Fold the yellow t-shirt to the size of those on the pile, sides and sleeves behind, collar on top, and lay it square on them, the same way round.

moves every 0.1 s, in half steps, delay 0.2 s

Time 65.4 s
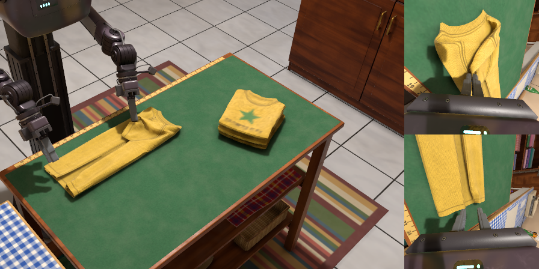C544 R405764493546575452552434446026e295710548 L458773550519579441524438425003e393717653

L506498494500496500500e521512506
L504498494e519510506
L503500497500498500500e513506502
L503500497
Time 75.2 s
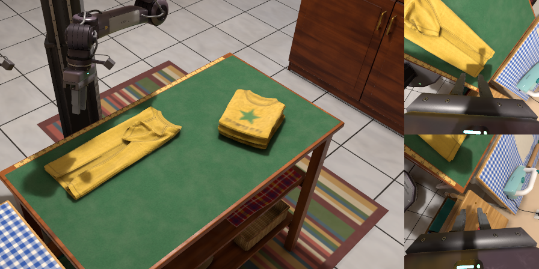C544 R355741510503583445488446417026e302693615 L422737517494594467476466409032e470703612

R541516497513516494507 L504518467507512496500
R542514494513516494500 L503520465508512497500
R540516495512514492500 L501522466508512497503
R540518495514516491500 L501524466509512497500
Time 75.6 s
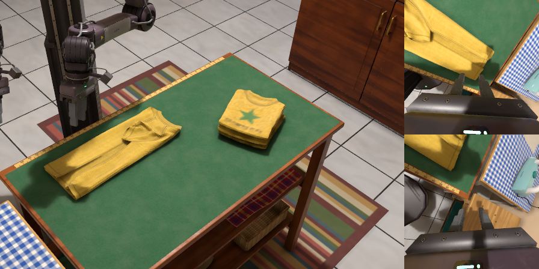C544 R363745508502588453475455414034e307699605 L422741510494596473467473410033e460706607

R541520497515516493503 L503524465509512495500
R543520496512516492500 L503524465507512496500
R540520495514516491500 L503526465508512497503
R540520495514516491500 L503528465509512497500
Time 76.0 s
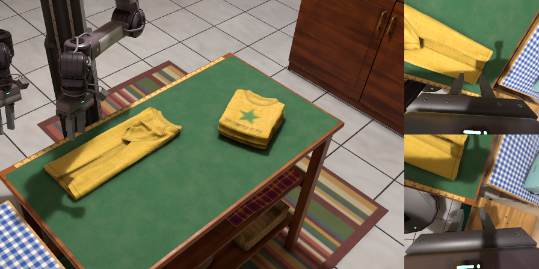C544 R371749506502593462462466414037e315703599 L422747501495598480458480412036e453707599

R540522495512514492503 L504528467509512495500
R539524496513514494500 L504526467507510496500
R537524496513516494500 L504526467508510497500
R537522496512516492500 L502528468508512497500
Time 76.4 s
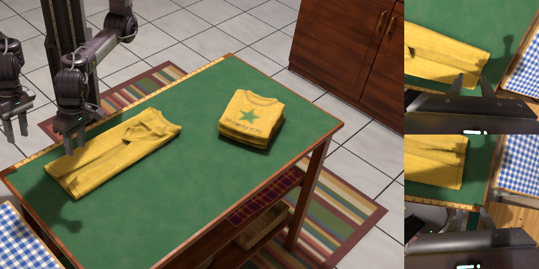C544 R379755505505596472450478416040e327706595 L422753493497599488449488415039e448706589

R536522494512514492500 L503528470507512496504
R535522497511512494500 L503526472507510496500
R532522496511512494504 L505524471508508497500
R530520496511512494500 L502524474506508498500
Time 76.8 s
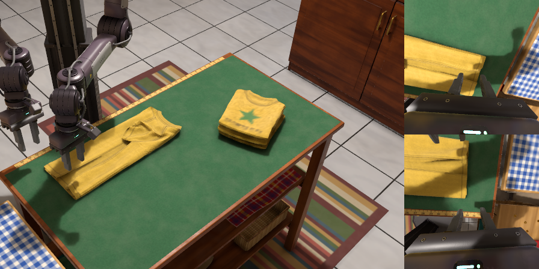C544 R387760503508598480440489421040e339707592 L422759485499600494442495419039e444704579

R527518498509512495500 L501520478506508498500
R516510499 L503512489
R505502503501502497500e508498493 L502502499500502500500
Re494500496
